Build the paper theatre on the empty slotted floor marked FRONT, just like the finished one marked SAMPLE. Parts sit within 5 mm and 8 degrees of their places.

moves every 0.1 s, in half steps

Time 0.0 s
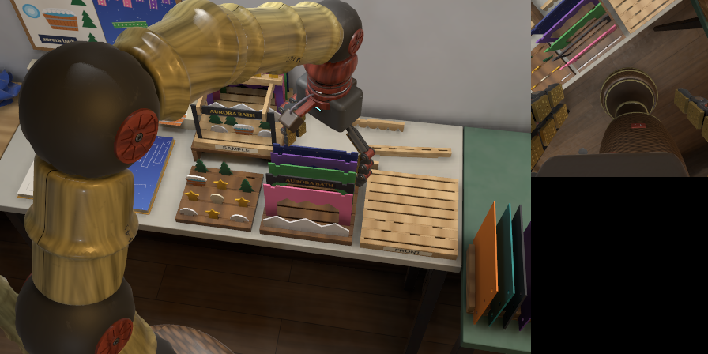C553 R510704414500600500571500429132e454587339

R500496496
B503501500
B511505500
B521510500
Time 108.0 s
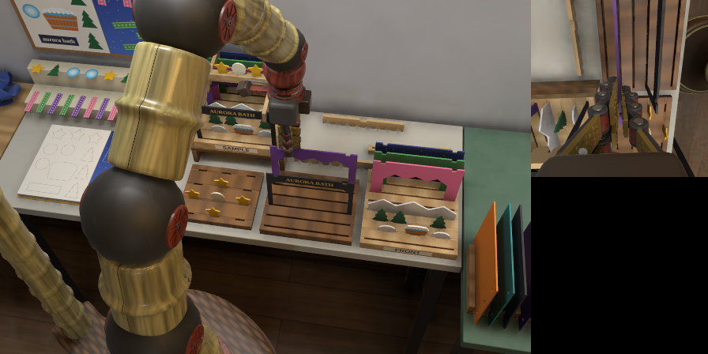C553 R494748459501600501480501402002e467605389

R511396493
R523384491
R536390486
R556408482
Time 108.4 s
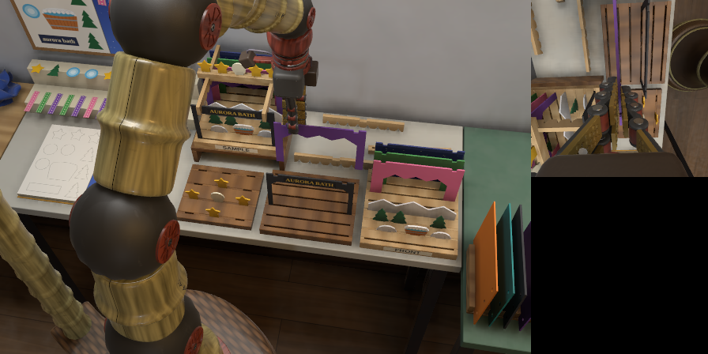C553 R498728458501600502480502402002e464597378

R573430478498500498500
R592466472
R602494469498502496500
R605522466
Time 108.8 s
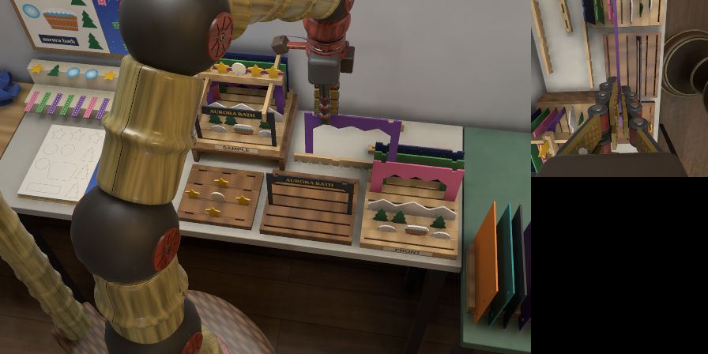C553 R513719454501600501480501402002e469596375

R602536467498500496500
R598552467
R592560468501500494500
R582574473
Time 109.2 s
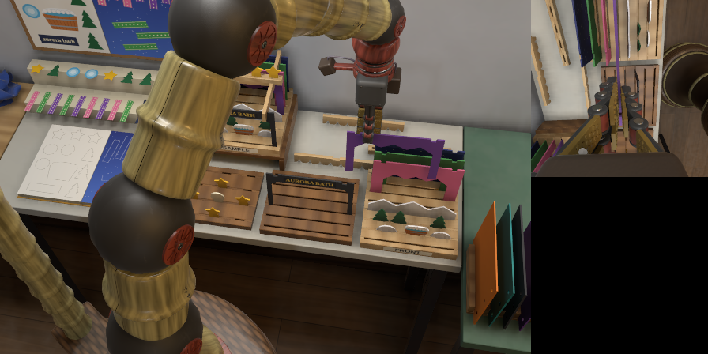C553 R533727448502600500480501402002e479601378

R567582475
R546580483
R527568489
R509548493
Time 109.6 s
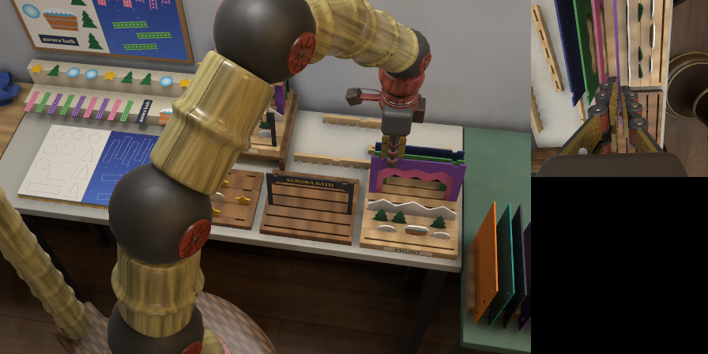C553 R546745444503600500479501402002e488608383

R500530496
R500510498
hold
hold
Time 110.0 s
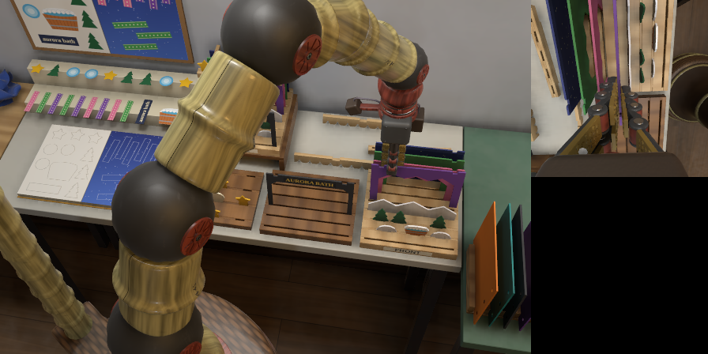C553 R546749443504600501480501402002e490610384

hold
R502504502
R502508504
R502510504
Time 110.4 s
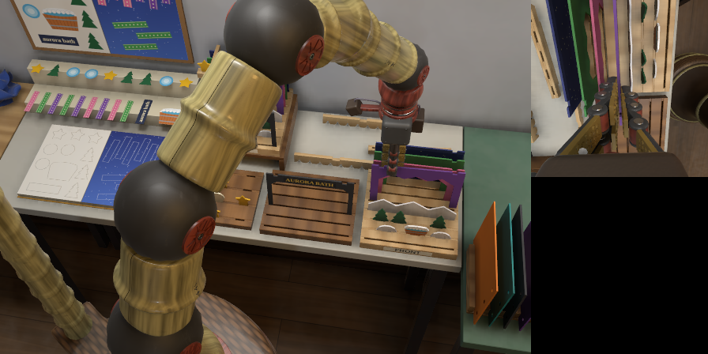C553 R546750444504600500480501402002e490611385

R500508500
R500506498
R498506496
R498504498
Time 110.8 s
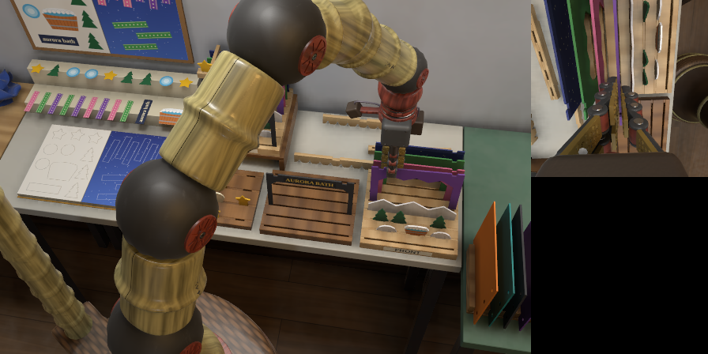C553 R546753444504600501480501402002e491612386

R494502497
R496498500
R500496500500500502500
R504498498500500504500
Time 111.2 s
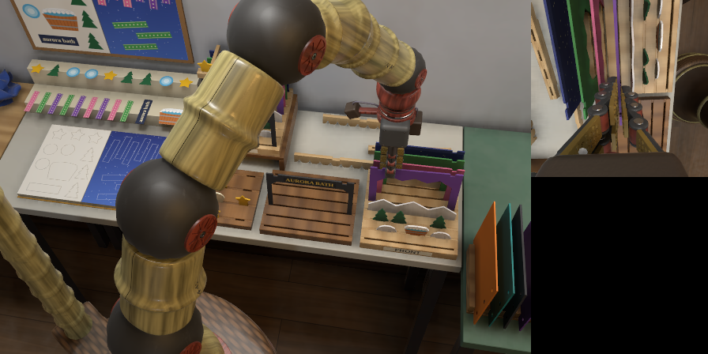C553 R546753445504600500480501402002e491612387

R506500497499500506500
R504504496502500504500
R504506496502500504500
R502508496
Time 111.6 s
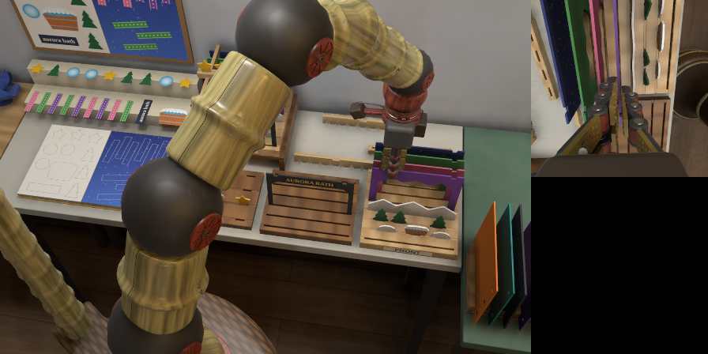C553 R547754445501600500480500402002e493613387

R502510496
hold
hold
hold
R500500498500500500510
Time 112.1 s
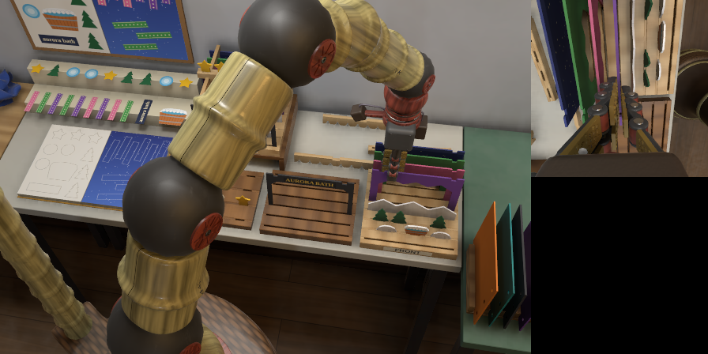C553 R547756445500600500480500402002e494614388

R500500498500500500507
hold
hold
hold
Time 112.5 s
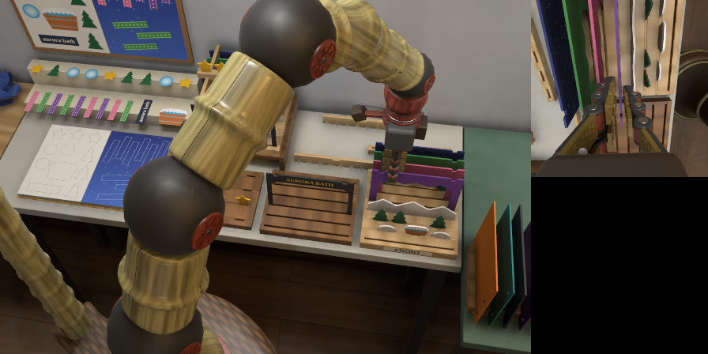C553 R547756445500600500480500402013e494615388

R500496496
R498484496
R498466496
R494440497
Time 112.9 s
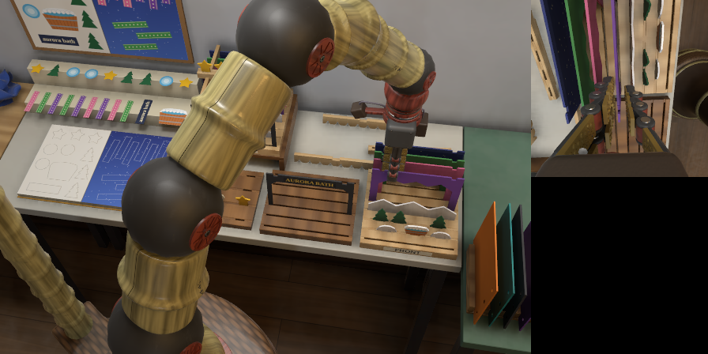C553 R547752444500600500480500402013e493613387

R482416498
R460408497
R434416498
R412438498
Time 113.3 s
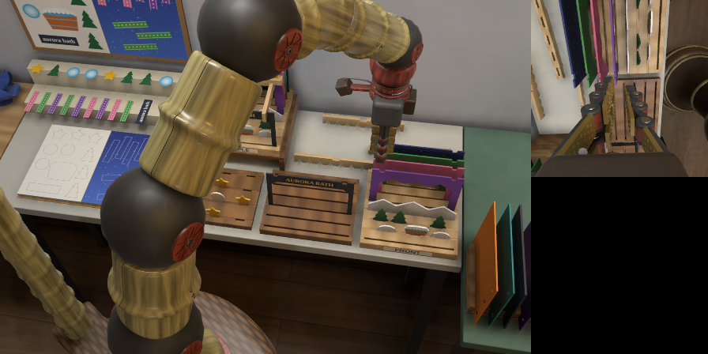C553 R537736445501600501480501402013e484604380

R400458499
R392474498
R390486497
R390496497
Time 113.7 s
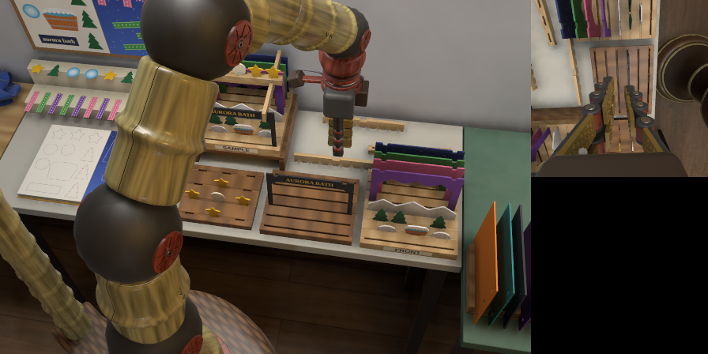C553 R516732445501600500480501402013e472598375

R390508497502500502500
R396524498e467494506
R404546497e478504520
R426558498e490514533
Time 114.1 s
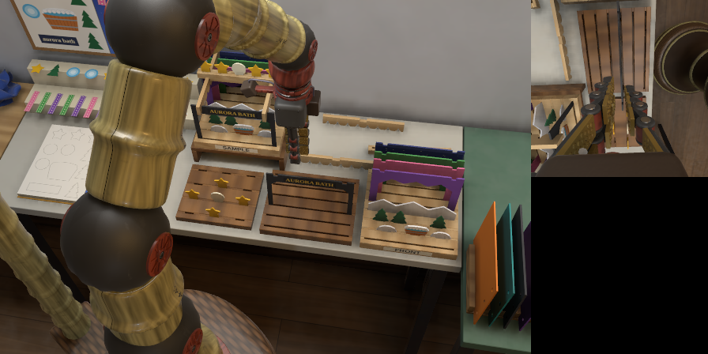C553 R496738445501600501480501402013e464596375

R454562497e500524536
R480550498e508522533
R493536495e509518527
R498518498e506510517
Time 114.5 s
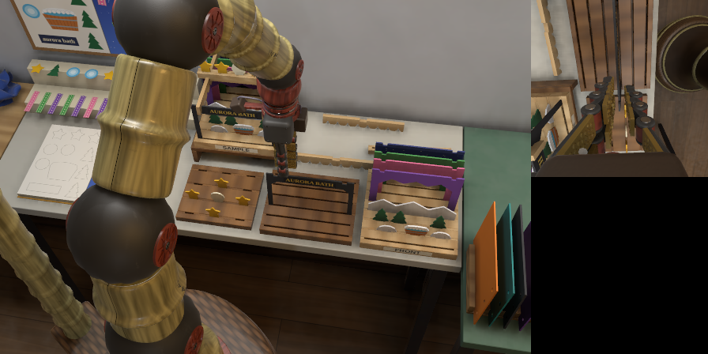C553 R492748446500600501480501402013e464599380

R498506496e505506511
Re503504508
hold
hold
R500506498
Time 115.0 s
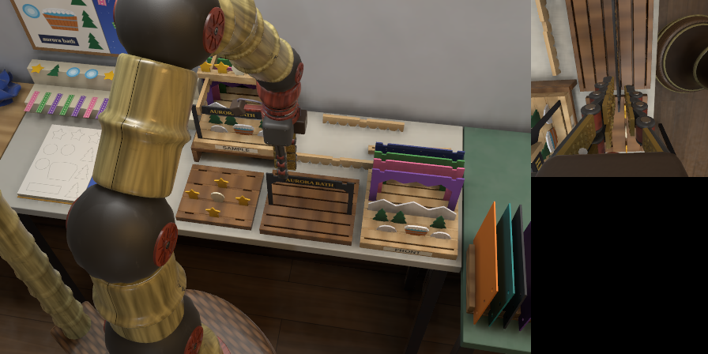C553 R491748445500600501480501402013e465600381

R500516498
R500526496
R500530498
R500526498
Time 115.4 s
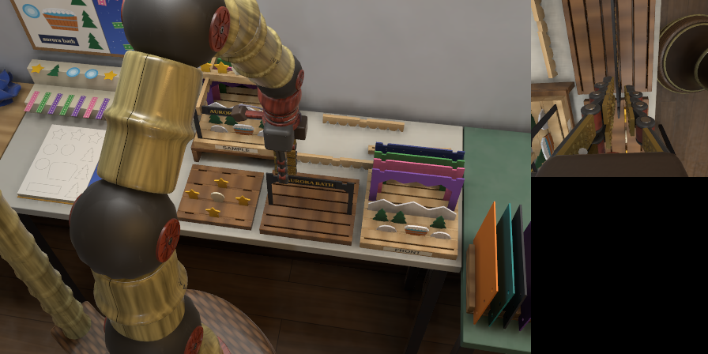C553 R492753445500600501480501402013e466602384

R500516498500500498487
R500506496
R498502496
hold
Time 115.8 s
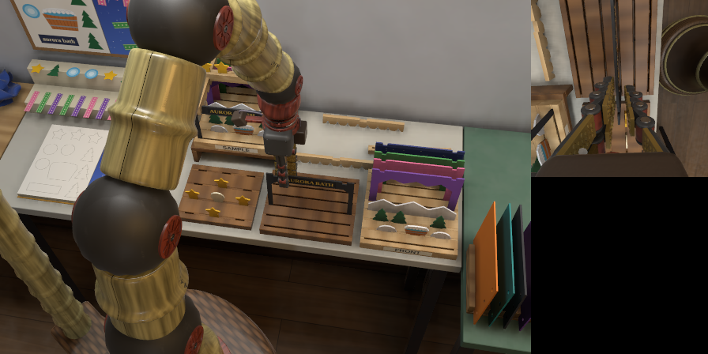C553 R491756445501600501480501402011e466604385

R500498498
hold
hold
hold
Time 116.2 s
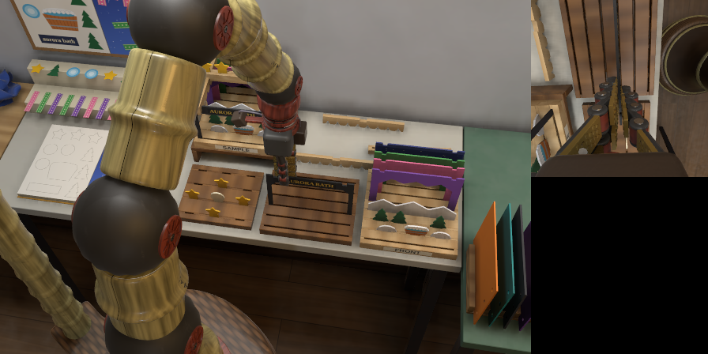C553 R491756445501600501480501402002e466604386

hold
hold
R500484498
R500470498
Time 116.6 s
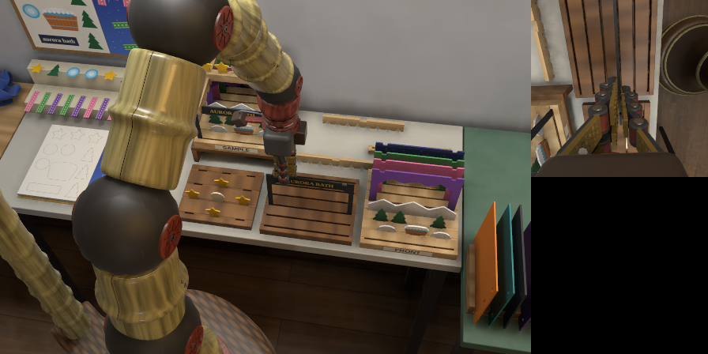C553 R492756445501600501480501402002e466603385

R502448496
R509434491
R530420481
R554416468
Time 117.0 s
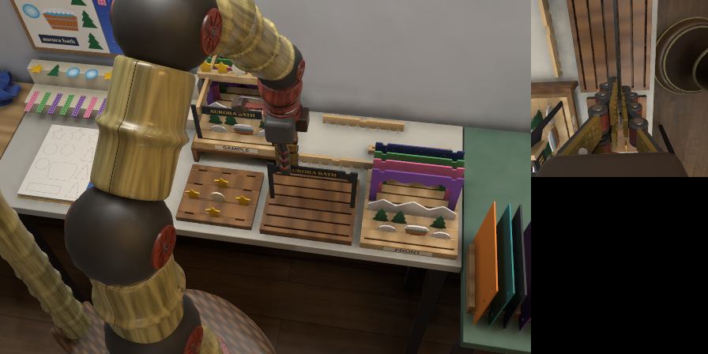C553 R494744444501600501480502402002e464598377

R579428457
R594450448498500498500
R603472445
R607484446498500496500
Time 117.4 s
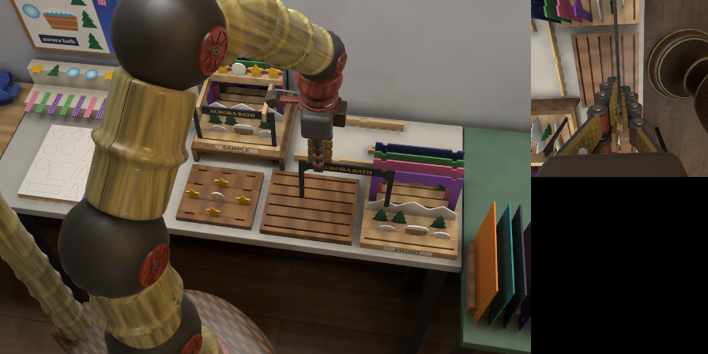C553 R509734436501600502480502402002e467594368

R607498444496500496500
R605510442497500494500
R599530445
R588550452
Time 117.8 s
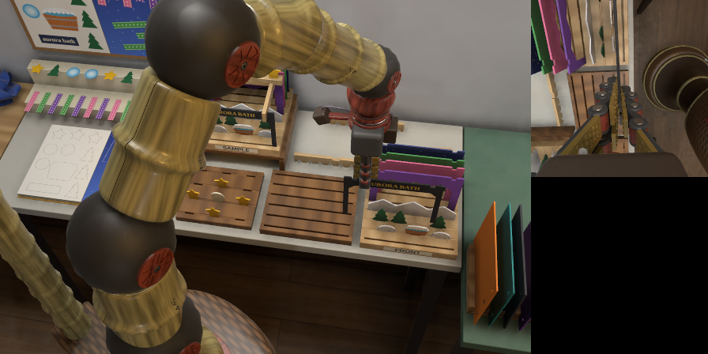C553 R532735424503600501480501402002e476596367

R562564465
R539564478
R516550488500500496500
R503532494
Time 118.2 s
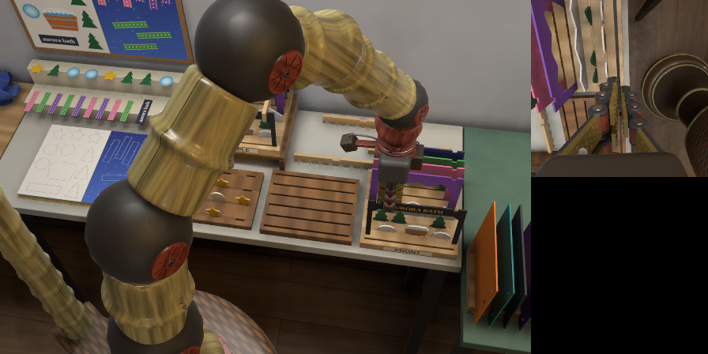C553 R541747420504600500480501402002e485602371

R498514496
hold
hold
R500502502
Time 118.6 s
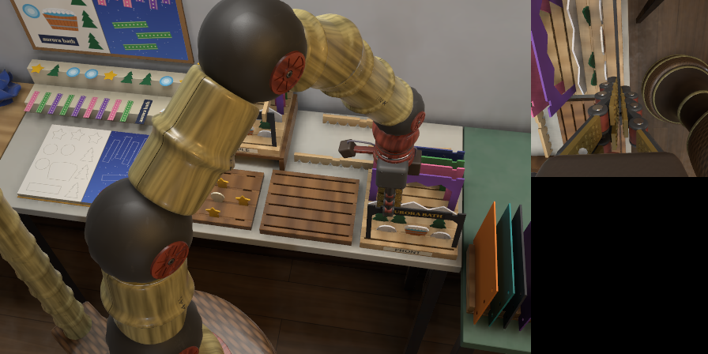C553 R541749419505600500480501402002e485602372

R499506506
R500508504
R500508500
R498508498
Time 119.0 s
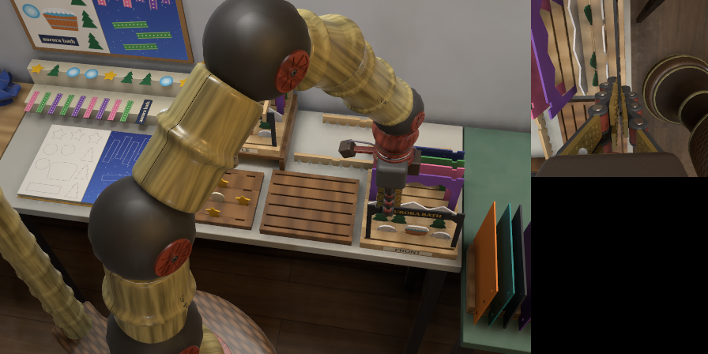C553 R541751420505600500480501402002e486603373

R498508498
R496504498
R496502500
hold
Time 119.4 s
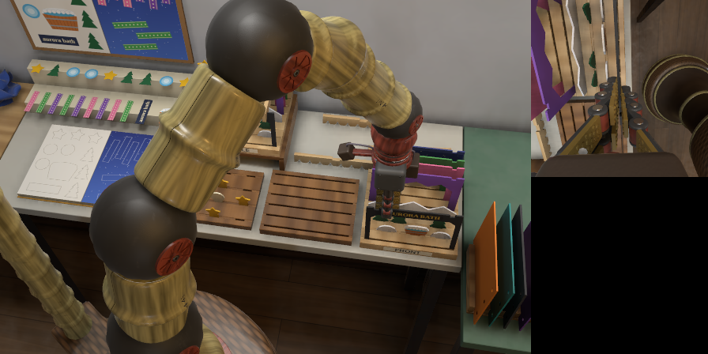C553 R541753421505600500480501402002e487604374

R500498500500500502500
R502498498500500504500
R504500496499500506500
R504504496
